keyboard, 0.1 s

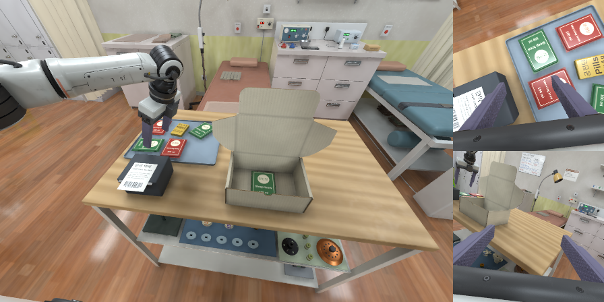R 495 317 30, -39 7 92, 91 -13 40, 128. L -240 354 459, -39 91 14, 35 1 94, 88. Base. Head 11 43. Camera 1268, 0 68 73, 100 0 0

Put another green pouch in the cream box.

L> a13 f5 w16 q4
